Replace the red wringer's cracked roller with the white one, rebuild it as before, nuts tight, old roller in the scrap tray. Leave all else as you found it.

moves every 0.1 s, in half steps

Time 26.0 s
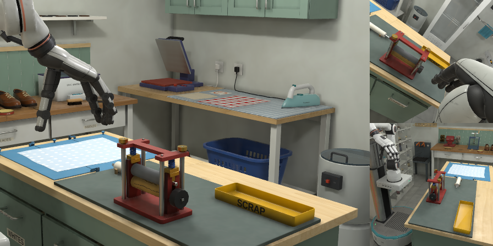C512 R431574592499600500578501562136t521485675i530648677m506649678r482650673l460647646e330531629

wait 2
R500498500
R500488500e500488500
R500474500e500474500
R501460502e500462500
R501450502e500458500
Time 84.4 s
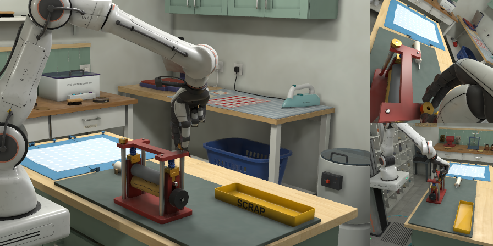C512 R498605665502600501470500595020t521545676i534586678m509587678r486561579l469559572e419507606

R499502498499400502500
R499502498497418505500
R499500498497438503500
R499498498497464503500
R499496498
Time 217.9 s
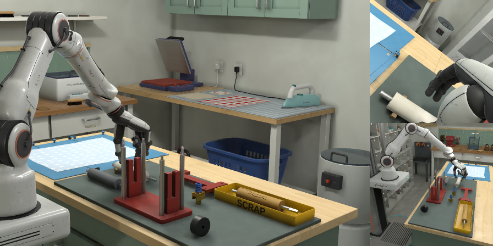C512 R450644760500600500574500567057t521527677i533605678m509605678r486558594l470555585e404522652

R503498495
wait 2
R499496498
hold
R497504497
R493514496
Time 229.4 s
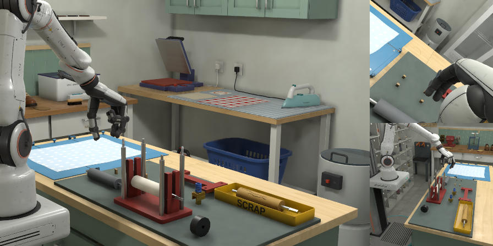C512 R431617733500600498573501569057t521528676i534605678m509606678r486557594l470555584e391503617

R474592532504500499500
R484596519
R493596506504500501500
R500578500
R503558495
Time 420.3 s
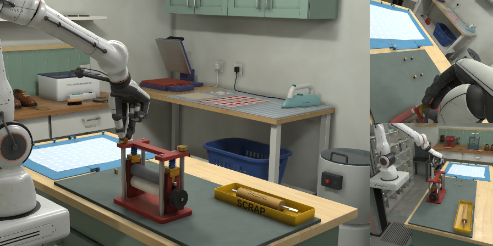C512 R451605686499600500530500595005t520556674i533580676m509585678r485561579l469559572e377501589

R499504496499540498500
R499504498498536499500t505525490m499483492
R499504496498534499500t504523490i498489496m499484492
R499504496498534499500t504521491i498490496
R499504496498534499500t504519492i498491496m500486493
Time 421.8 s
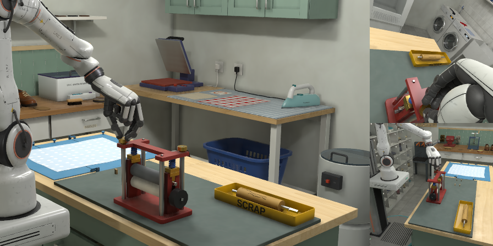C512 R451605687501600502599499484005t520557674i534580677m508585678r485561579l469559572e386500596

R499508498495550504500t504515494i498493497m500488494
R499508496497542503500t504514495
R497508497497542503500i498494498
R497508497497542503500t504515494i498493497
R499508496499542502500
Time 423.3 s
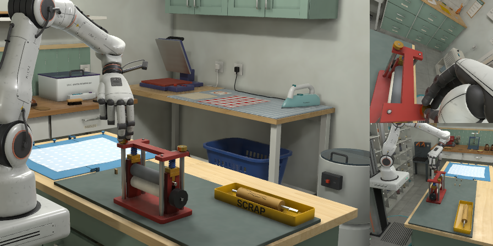C512 R452604687502600500520499402004t518557673i534579676m508585678r485561579l469559572e400508629

R495508497499544504500t506516494
R495508497501544504500t506515495i498494498m500488495
R495508497501544502500t506515494m500488494
R495508497499540502500
R493508498499530502500t507514495i498495498
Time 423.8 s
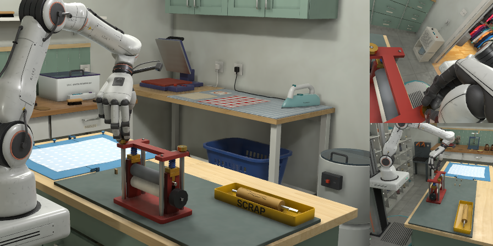C512 R452605686501600500482500402004t515556673i534578676m509585678r485561579l469559572e406511633

R493508498501520504500
R493508498501516504500t509516494i498495498m499487494
R498498499500496500500
hold
hold
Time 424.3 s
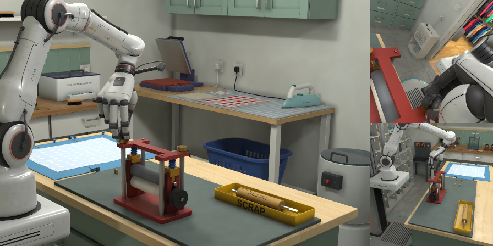C512 R453605686502600500478500402004t514556673i533578676m508585678r485561579l469559572e407511633

hold
hold
Rt509514495i498497498m500489495l500500501
R498498499500502500500t508499500i500507501m500499498r500498503l500500503
Rt507479503i501518502m501514500r500497508l502496506
Rt506469504i502527503m500518501r501497512l502497510
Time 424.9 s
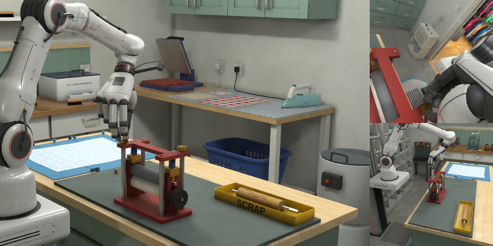C512 R452604687502600500477500403025t521546675i534590677m509593677r486558585l469557577e407511634

Rt502469503i500523502m500520502l501498508
Rt500486500i500512500m500510500r500500506
Rt500497500l500500502
Rl501500502
hold
Rt500501500
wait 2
R499492496500496500500
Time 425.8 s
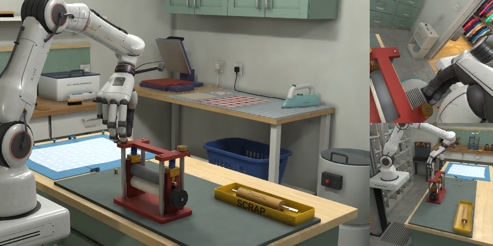C512 R452604687502600500477500403061t522526677i534608678m509607678r486558594l470556585e407511634

R499478496500488500500
R490462493500478500500
R473452485500466500500
R458446474500456500500
R443440466498446499500
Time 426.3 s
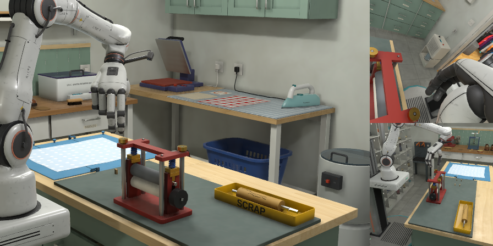C512 R447595684501600500503500400061t522526677i534608678m509607678r486558594l470556585e399506625

R435436462498442499500
R435436462498442501500
R445444467498448501500
R460460476496462501500
R477476486496478501500
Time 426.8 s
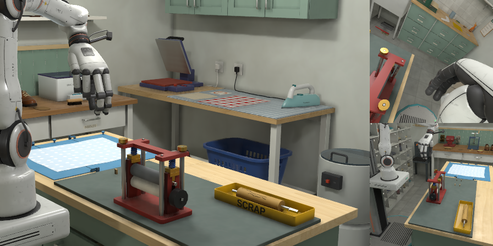C512 R432580675502600500549499413061t522526677i534608678m509607678r486558594l470556585e387501602

R492490494498492501500
hold
hold
hold
hold
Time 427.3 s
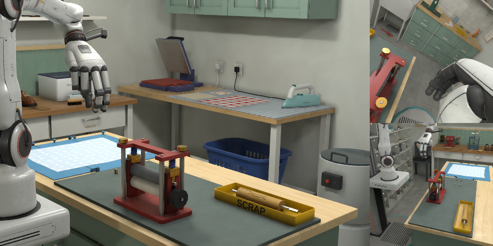C512 R431578675502600499552498415061t522526677i534608678m509607678r486558594l470556585e387501601

hold
hold
hold
hold
hold
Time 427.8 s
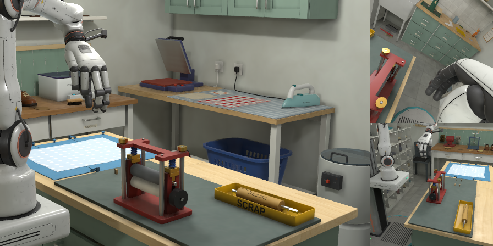C512 R431578675502600499552498415061t522526677i534608678m509607678r486558594l470556585e387501601

hold
hold
hold
hold
hold
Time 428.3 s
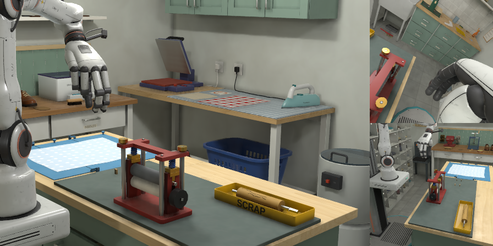C512 R431578675502600499552498415061t522526677i534608678m509607678r486558594l470556585e387501601

done
